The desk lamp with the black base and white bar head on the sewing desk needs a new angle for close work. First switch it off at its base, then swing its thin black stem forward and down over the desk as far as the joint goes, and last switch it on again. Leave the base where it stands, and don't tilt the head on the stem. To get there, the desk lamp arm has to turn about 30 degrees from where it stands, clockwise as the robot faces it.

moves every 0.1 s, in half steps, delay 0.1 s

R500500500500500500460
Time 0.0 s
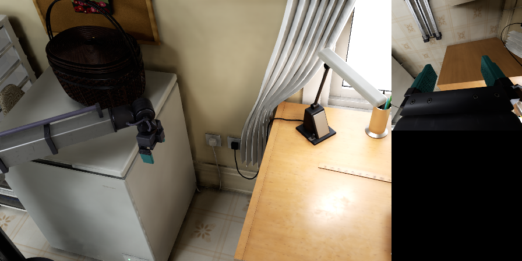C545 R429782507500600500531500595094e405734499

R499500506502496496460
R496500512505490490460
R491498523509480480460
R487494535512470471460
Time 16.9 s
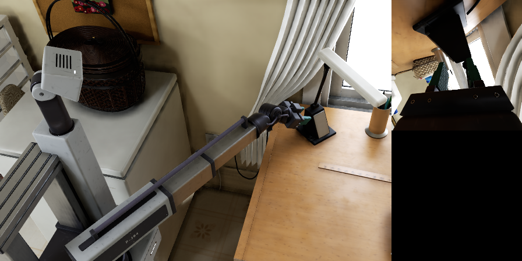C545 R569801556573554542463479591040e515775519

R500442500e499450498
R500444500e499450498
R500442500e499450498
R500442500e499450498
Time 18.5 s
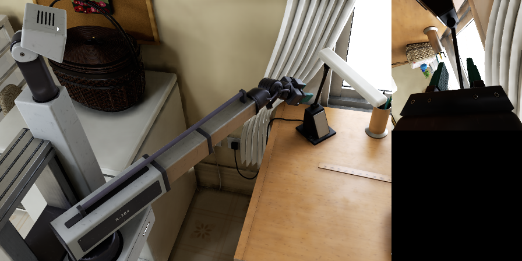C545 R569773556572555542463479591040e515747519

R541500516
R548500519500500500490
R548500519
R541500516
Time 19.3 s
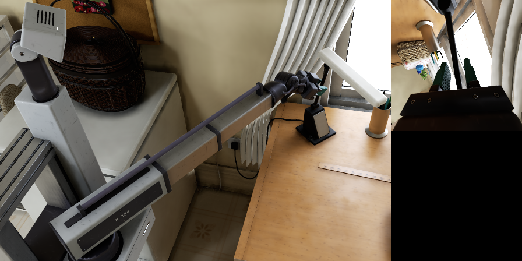C545 R584773562572555542463479591030e529747525

R513500506
hold
R500500500
R500500500502500499483
R500500500
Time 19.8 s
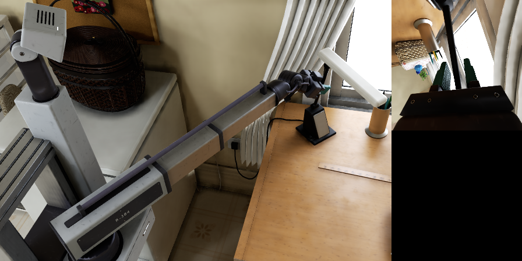C545 R586773563572555542463479591030e532747527

R500500500500500500500
hold
hold
hold
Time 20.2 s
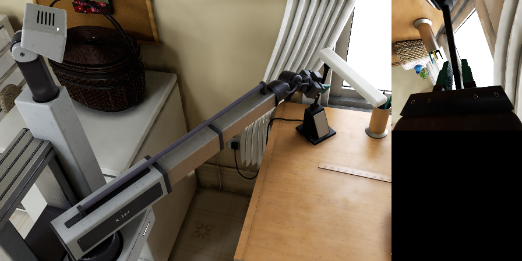C545 R586773563573554542463479590017e532747526

R501500497501500502500
R503502493505502504500
R507504488509504511500
R510506482514506515500
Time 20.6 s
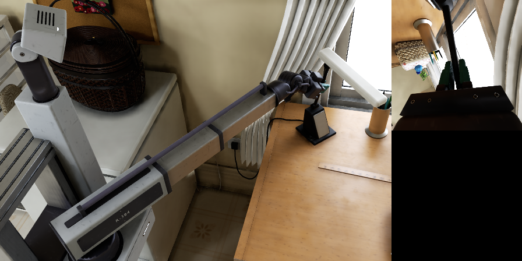C545 R586773563572554543463477590014e532747526

R512508478518506517500
R513510475519508519500
R514512474520508523500
R514512474519510526500
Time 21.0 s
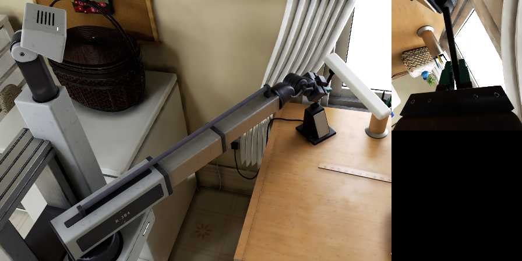C545 R588774560569557545469466589014e535747522

R513514475517510527500
R511516476518512529500
R511516476516514528500
R510516479515514526500
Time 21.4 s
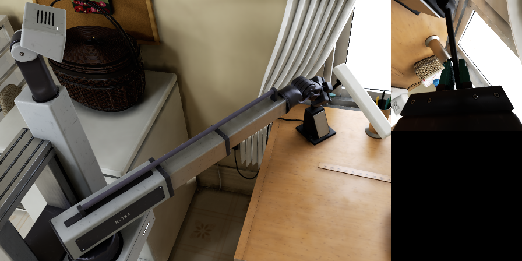C545 R590777555561563549484450585013e540747516

R508514483511512524500
R507512486509510521500
R505510490505510516500
R503506491505508511500
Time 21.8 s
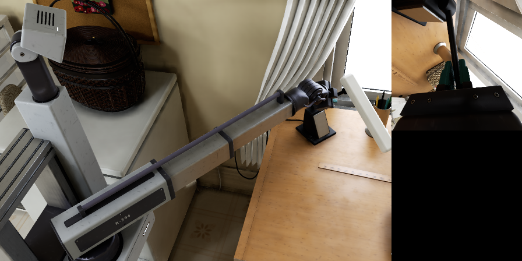C545 R592780552554568549499442581014e545747513

R503504493503504508500
hold
R501502497
hold
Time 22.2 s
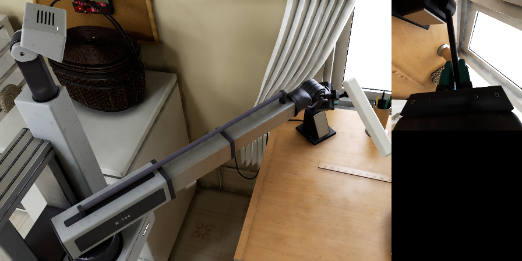C545 R592781551552570549506440580014e546747513

hold
R500500500
hold
hold
hold
R502500499500500500516
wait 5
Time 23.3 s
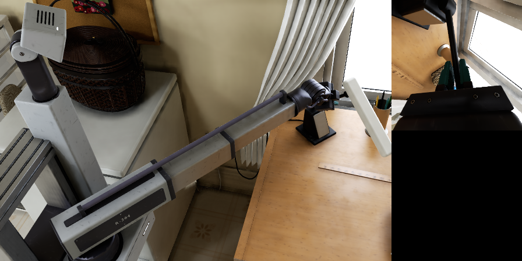C545 R592781550552570549506440580019e546747513

R498500501
hold
R494500502500500500510
R478500502
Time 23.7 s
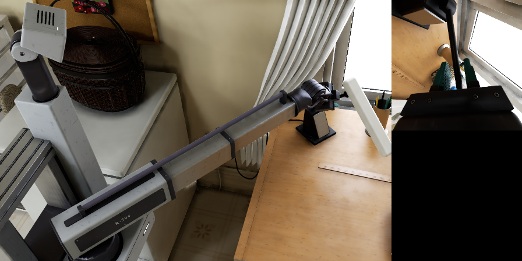C545 R592781550552570549506440580030e546747513

R463500505499500498500
R447500506498498497500
R443498504493494493500
R447498499487488487500
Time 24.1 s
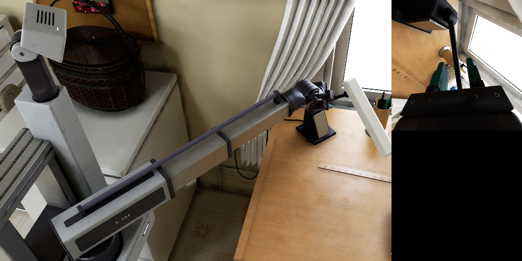C545 R586781551552570549505440580040e540747513

R452496495483482480500
R460496490478480476500
R464496488475478476460
R468496487475478476500
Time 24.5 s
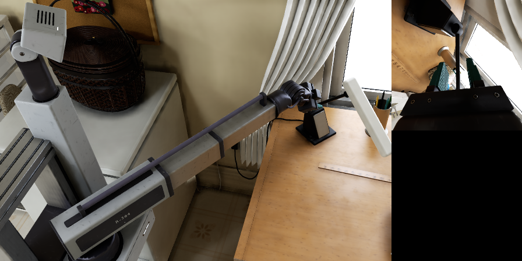C545 R577780551555569548492448585040e529747512

R471496488475478476500
R474496486473480477500
R477496486473480477500
R479496485472480478500
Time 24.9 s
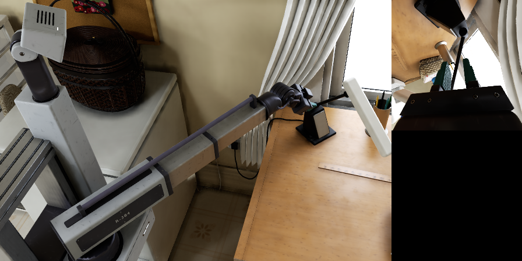C545 R570779548560567544470468590023e522747511

R481496486473480477500
R485496488475482480500
R489496490480486484500
R491498494485490491500
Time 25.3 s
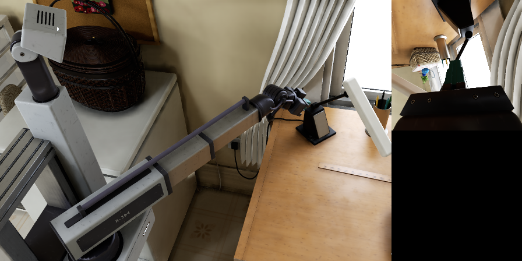C545 R567778545565565540455490589000e516747510

R492498495490494495500
hold
hold
hold
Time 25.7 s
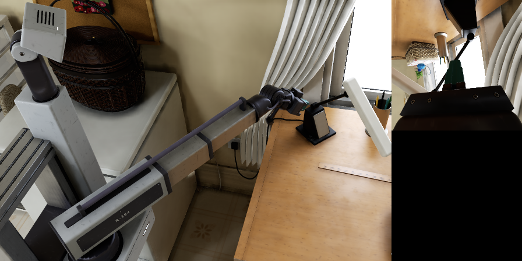C545 R565778544566565539450499587000e514747509

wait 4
R498502501
R498508501e498510501
R500522500e498522501
R500538500e500538500
R501550502e501546502
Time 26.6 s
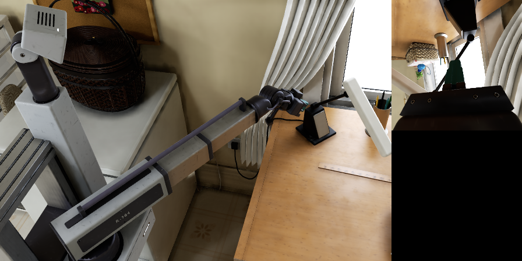C545 R565780544566565538450500587000e514748510

R501560502e504550502
R500562500e504550502
R500558500e503550501
R500558500e500550500
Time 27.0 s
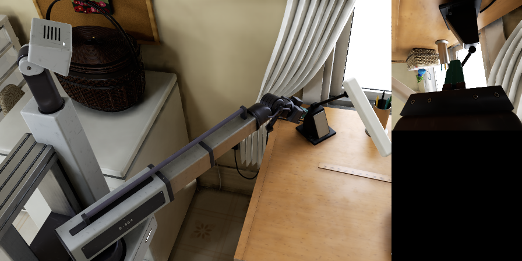C545 R565790544565566538450499587000e514758510

R500556500e500550500
R500558500e500550500
R500558500e500550500
R500558500e500550500
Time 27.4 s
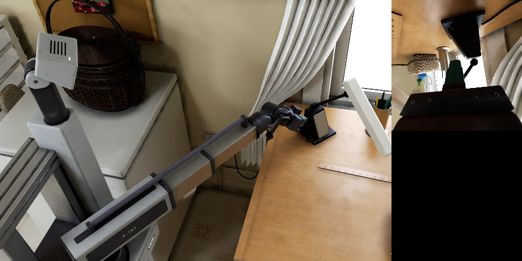C545 R565800544565566538450499587000e514768510

R500556500e500550500
R500556500e500550500
R500556500e500550500
R500550500e499550498
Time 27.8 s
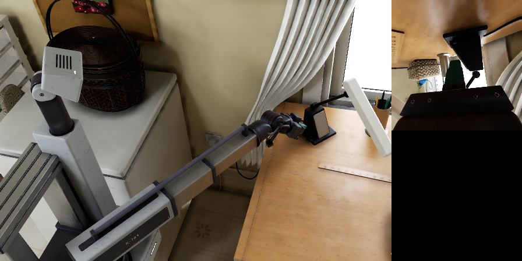C545 R565810544565566538450499587000e515778510

R500540500e495544496
R500524500e496528498
hold
hold
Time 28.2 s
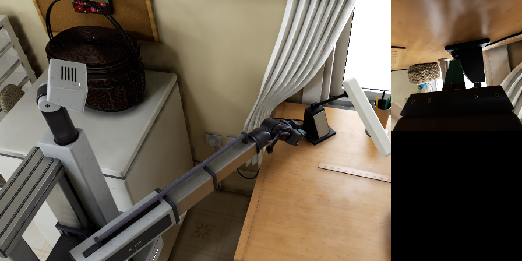C545 R565818544566565538450499587000e514786510

hold
hold
R500508500498500504500
R503516501495500510500
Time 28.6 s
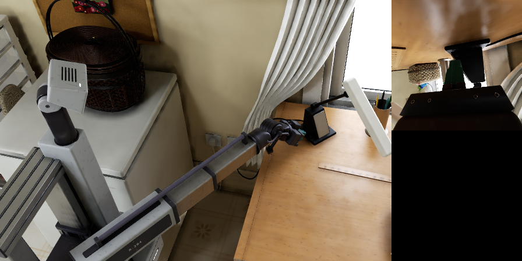C545 R565818544566565538450499587000e514786510

R507528503489500519500
R508534505486500526500
R509536506483500530500
R512534507483500530500
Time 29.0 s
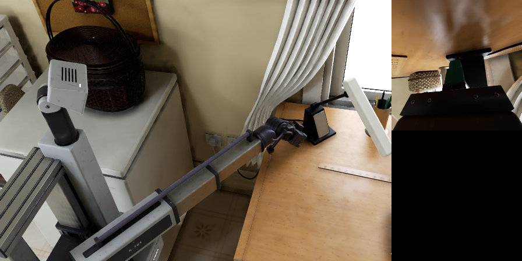C545 R566822545559574534450499587000e519786512

R514528507486500526500
R515522509489500519500
R518512510493500512500
R519506511
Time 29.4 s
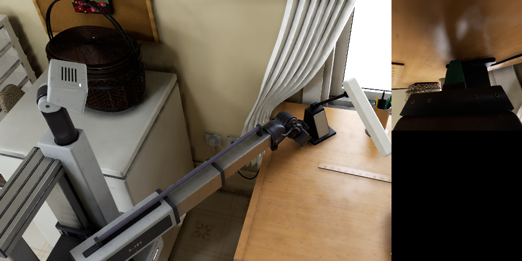C545 R569828546544586526450499587000e527786518

R521502510
R518502510
R514502507
hold
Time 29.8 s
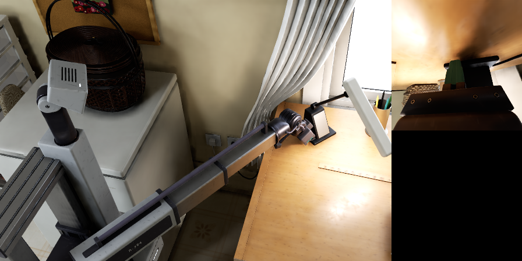C545 R573829548543587525450499587000e532786520

hold
hold
R488496493501500497500
R474494486502500496540
R456486476507500488540
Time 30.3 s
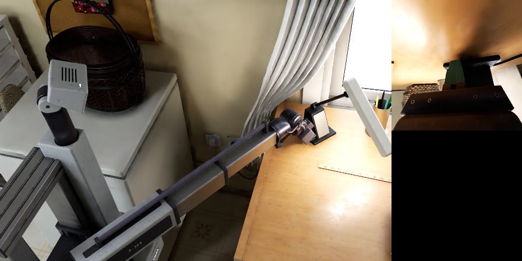C545 R573829549543586525450499587000e532786520

R444480469510500482540
R433472462513500475540
R428466458516500473540
R430464462516500473540
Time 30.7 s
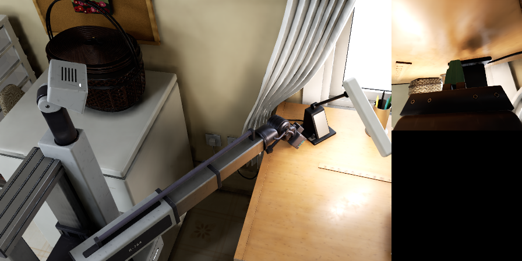C545 R564826544551581529450500587000e518786512

R440466465514500474540
R456474476510500482540
R472482482507500488540
R486492493504500495540
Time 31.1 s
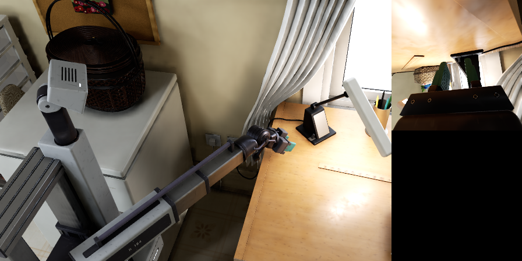C545 R551819536564567537450500587038e501786501

R496496498501500497540
R500500500500500500538
hold
R500500500
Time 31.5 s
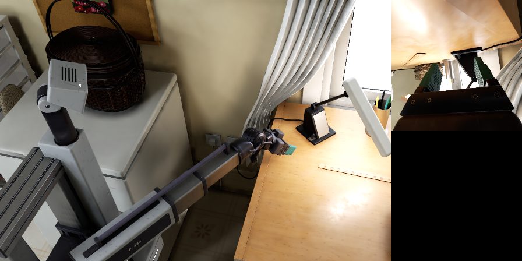C545 R549818535566564538450500587074e498786500

hold
hold
hold
hold
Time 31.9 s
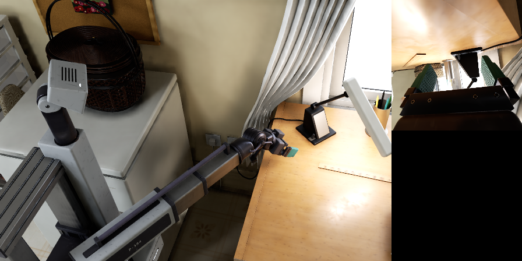C545 R549818535566565538450499587094e498786500

hold
hold
hold
hold
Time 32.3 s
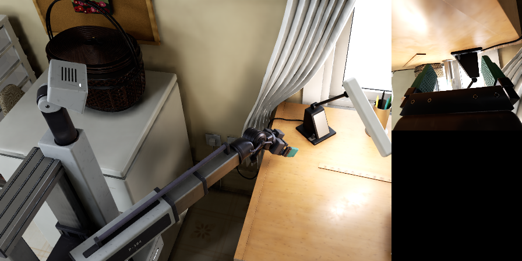C545 R549818535566565538450499587094e498786500

hold
hold
hold
hold
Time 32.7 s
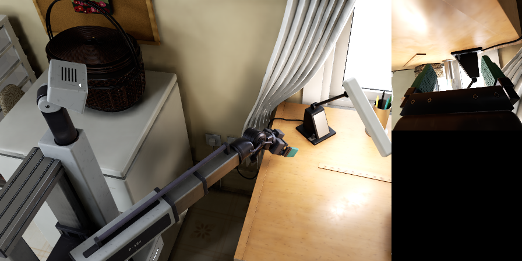C545 R549818535566565538450499587094e498786500

done
